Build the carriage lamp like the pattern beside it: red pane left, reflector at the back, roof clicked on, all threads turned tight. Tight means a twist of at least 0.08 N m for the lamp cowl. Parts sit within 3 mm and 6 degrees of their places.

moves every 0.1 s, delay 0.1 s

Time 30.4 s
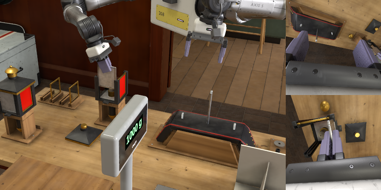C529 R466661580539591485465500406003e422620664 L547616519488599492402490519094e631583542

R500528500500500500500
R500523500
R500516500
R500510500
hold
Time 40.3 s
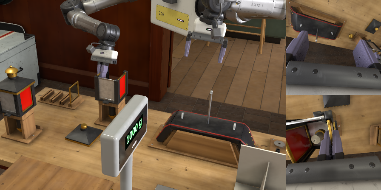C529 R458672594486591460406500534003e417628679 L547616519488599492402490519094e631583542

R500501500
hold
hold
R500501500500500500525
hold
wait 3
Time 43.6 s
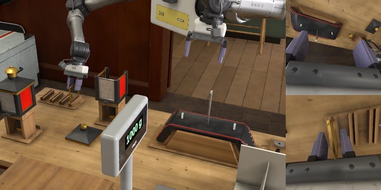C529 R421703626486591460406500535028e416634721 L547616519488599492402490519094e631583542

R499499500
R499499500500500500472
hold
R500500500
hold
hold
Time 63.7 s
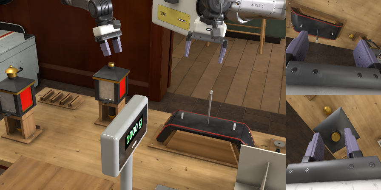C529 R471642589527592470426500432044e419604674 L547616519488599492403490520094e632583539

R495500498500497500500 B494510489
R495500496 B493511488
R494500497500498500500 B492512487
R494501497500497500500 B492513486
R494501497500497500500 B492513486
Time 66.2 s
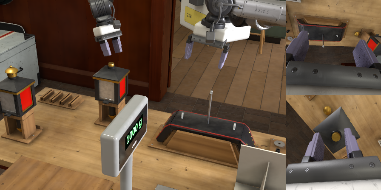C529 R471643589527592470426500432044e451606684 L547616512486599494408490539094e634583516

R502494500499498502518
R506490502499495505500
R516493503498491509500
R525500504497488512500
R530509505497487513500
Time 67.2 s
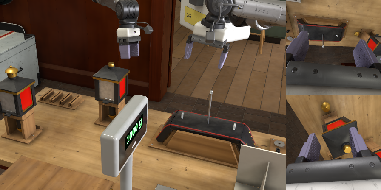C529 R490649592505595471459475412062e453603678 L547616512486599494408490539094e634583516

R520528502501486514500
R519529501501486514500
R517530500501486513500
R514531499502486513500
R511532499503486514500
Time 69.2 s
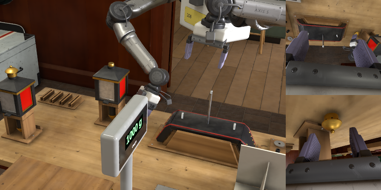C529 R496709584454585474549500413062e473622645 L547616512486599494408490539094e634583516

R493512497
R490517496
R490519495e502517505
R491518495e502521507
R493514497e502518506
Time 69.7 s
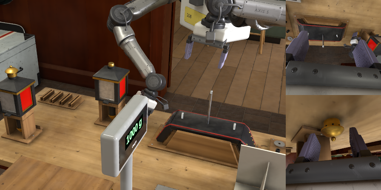C529 R492717582454585474549500413062e474629647 L547616512486599494408490539094e634583516

R496508498e501510504
hold
R500500500
hold
hold
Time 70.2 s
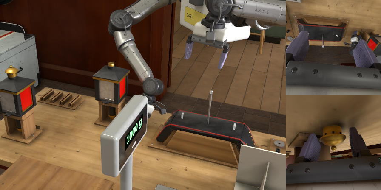C529 R491720582454585474549500413062e474632648 L547616512486599494408490539094e634583516

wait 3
R500499500500500500460
R500499500500500500460
R500500500500500500460
R500500500500500500460
R500500500500500500460
R500500500500500500490
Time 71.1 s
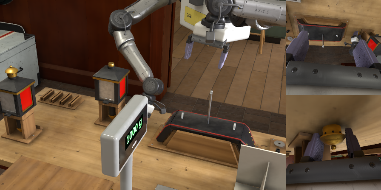C529 R491719582454585474549500413047e474631648 L547616512486599494408490539094e634583516

R502496501500500500490
R507488504500500500490
R512476507500502500500
R517465511500505499500
R519458513501507499500
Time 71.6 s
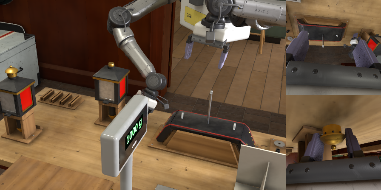C529 R495710585454585475546499411047e472626648 L547616512486599494408490539094e634583516

R519454514501510499500
R518451514501512499500
R516450514501512499500
R513449514500512499500
R509449513500512499500
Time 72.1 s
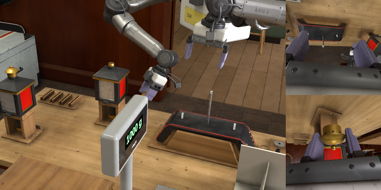C529 R505684592452586485528499404047e469613647 L547616512486599494408490539094e634583516

R504448511501512500500
R498447509501512500500
R489448507501512500500e494463507 Le500500500
R480451505500512500500e493457511
R471456502500512501500e492463515
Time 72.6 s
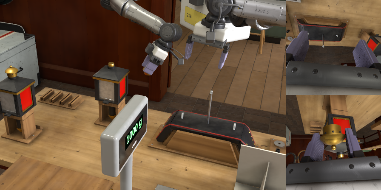C529 R502657597450587496507500400047e466596651 L547616512486599494408490539094e634583516

R462463498500513501500e491471518
R455472495500512501500e495469516
R451480492500511502500e496472515
R450489491500510502500
R452497489500508502500
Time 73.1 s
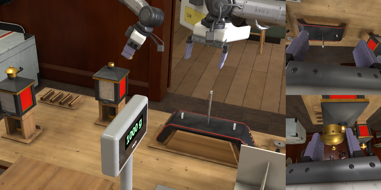C529 R478644594448585507486500401047e463582659 L547616512486599494408490539094e634583516

R461506491500505501500
R476512494
R489511497
R497506499
hold
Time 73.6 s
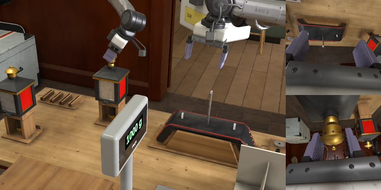C529 R466647592448585510482500402047e461585660 L547616512486599494408490539094e634583516

hold
hold
R501503500
R501506500
R501507500
R500506500
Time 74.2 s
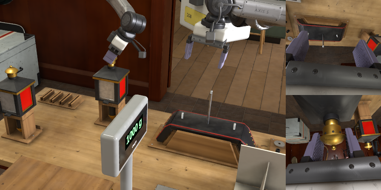C529 R467650592448585510482500402047e461587660 L547616512486599494408490539094e634583516

R500505500
R500505500500501500500
R500503501500505500500
R500502502500510500500
R501502502500514500500
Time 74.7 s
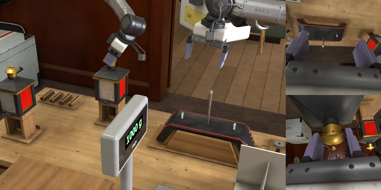C529 R467651592449585514475500403047e462588658 L547616512486599494408490539094e634583516

R501502502500517500500
R501502502500518500500
R501502503500518500500
R501503503500518500500e505499493
R501503502500517500500e507493491
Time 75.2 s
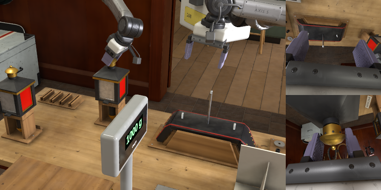C529 R467651592456585529446500416047e464589654 L547616512486599494408490539094e634583516

R501502502500511500500
hold
hold
hold
R501503501500501500513
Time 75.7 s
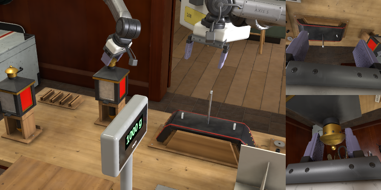C529 R467651593459585533438500421047e465588653 L547616512486599494408490539094e634583516

hold
hold
hold
hold
R500500501
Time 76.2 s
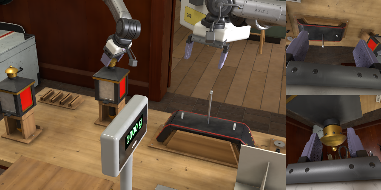C529 R467652593459585533437500422060e465588653 L547616512486599494408490539094e634583516

R499499500
hold
R500501500499499499500
R501501500498498496500
R501501500496497493500
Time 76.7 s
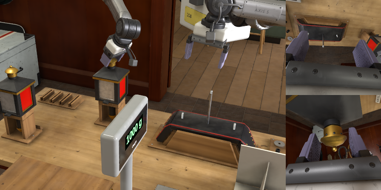C529 R467652593460586531439501421060e465588654 L547616512486599494408490539094e634583516

R501502499495495489500
R501503499493494487500
R501503499492493486500
R502502499492493485500
R502503498492492485500
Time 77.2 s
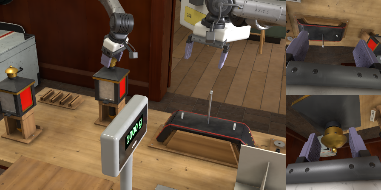C529 R468653592479596516448503415060e459592663 L547616512486599494408490539094e634583516

R502502498492493486500
R502502499492493488500
R502501499492494490500
R501501499494496492500
R501501499497493495500
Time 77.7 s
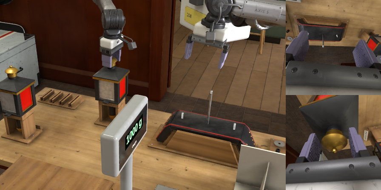C529 R469654592498600501459500409060e455598671 L547616512486599494408490539094e634583516

R500501500499487498500
R500501500500477499500
R500500500500468500500
R500500500500463500500
R500500500500461500500
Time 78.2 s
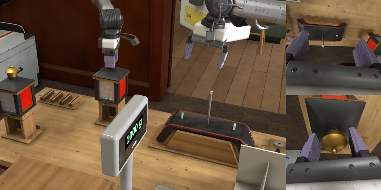C529 R469654591500600500503500400060e455599672 L547616512486599494408490539094e634583516

R500500500500470500500
R500500500500485500500
hold
hold
R500499500500500500460
R500499500500500500460
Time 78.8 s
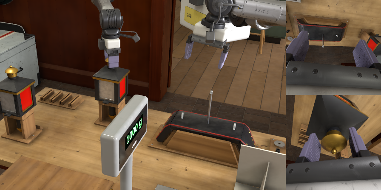C529 R469654592500600500531500405060e455599672 L547616512486599494408490539094e634583516

R500500500500500500460
hold
R500500500500500500460
R500500500500500500460
R500500500500502500490
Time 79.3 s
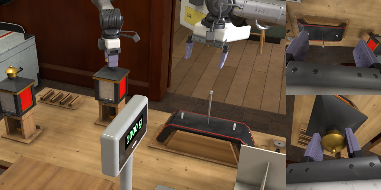C529 R469654591500600500531500405046e455599671 L547616512486599494408490539094e634583516

R500500500500514500490
R501500500500528500490
R501500500500540500500e500496501
R501500501500548500500
R501500501500552500500
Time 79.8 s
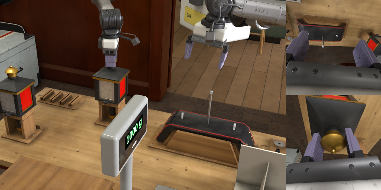C529 R469654591500600500477500403046e455598671 L547616512486599494408490539094e634583516

R501500501500553500500
R501500500500552500500
R501500500500552500500
R501500500500553500500
R501500501500553500500
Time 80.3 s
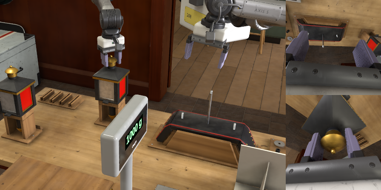C529 R469654591500600500407500464046e455598671 L547616512486599494408490539094e634583516

R501500501500553500500e500495500
R501500501501553500500
R501500500501552500500
R501500500500552500500
R502500501500553500500
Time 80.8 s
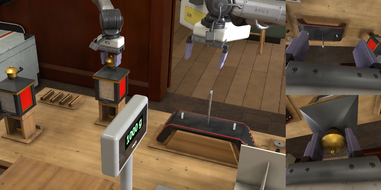C529 R469654591500600500417500556046e455597671 L547616512486599494408490539094e634583516

R502500501500553500500
R502500500500552500500e501494499
R501500500500552500500
R502500500500553500500
R502500500500553500500
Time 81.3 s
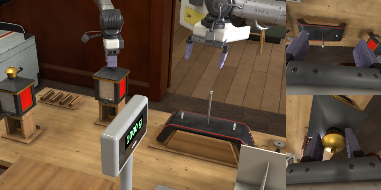C529 R469654591500600500499500600046e455595671 L547616512486599494408490539094e634583516

R502500500500553500500
R501500500500549499500
R501500500500531499500
hold
R502500500500502500500
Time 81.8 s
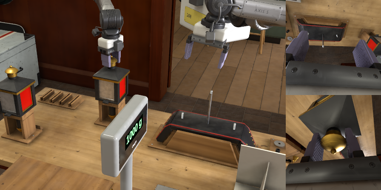C529 R469654591500600500561500579046e455594671 L547616512486599494408490539094e634583516

hold
hold
R501500500500499499514
hold
hold
hold
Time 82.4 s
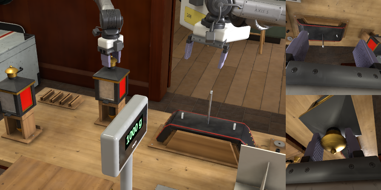C529 R469654592500600500562500579046e455594671 L547616512486599494408490539094e634583516

hold
R501500500
R500500500500498500500
R500500500500486500500
R500500500500472500500
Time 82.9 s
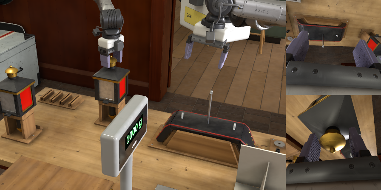C529 R469654591500600500559500581060e455595671 L547616512486599494408490539094e634583516

R499500500500460500500
R499500500500452500500
R500500500500448500500
R500500500500447500500
R500500500500447500500
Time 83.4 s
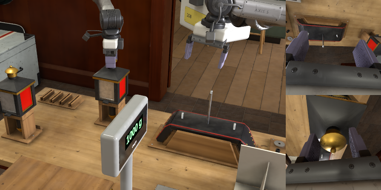C529 R469654591500600500482500598060e455596671 L547616512486599494408490539094e634583516

R500500500500447500500
R500500500500447500500e500500500
R500500500500447500500
R500500500500448500500
R500500500500448500500
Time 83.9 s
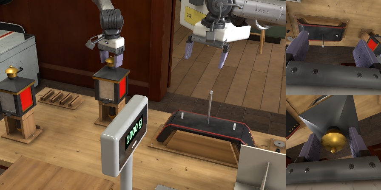C529 R469654591500600500409500541060e455597671 L547616512486599494408490539094e634583516

R500499500500447500500
R500500500500447500500
R500500500500447500500
R500500500500448500500
R500500500500447500500
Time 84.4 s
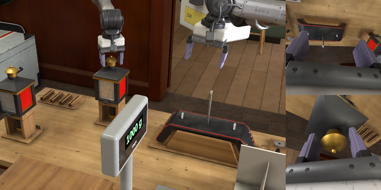C529 R469654591500600500414500449060e455598671 L547616512486599494408490539094e634583516

R500500500500447500500
R500500500500447500500e500499500
R500500500500447500500
R500500500500447500500
R500500500500451500500
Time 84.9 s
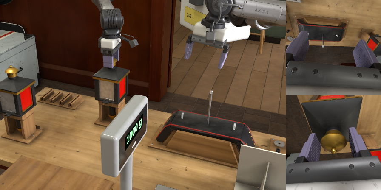C529 R469654591500600500494500400060e455599672 L547616512486599494408490539094e634583516

R500500500500469500500
hold
hold
R500500500500500500500
hold
hold
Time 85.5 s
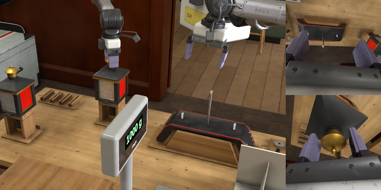C529 R469654591500600500531500405060e455599672 L547616512486599494408490539094e634583516

R500500500500500500460
R500500500500500500460
R500500500500500500460
hold
R500500500500500500460
R500500500500500500460
R500500500500503500490
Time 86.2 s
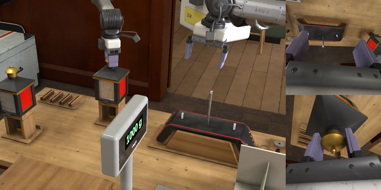C529 R469654591500600500531500405046e455599672 L547616512486599494408490539094e634583516

R501500500500514500490
R501500500500527500490
R501500501500540499500
R501500501500548499500
R501500501500552500500e500497500
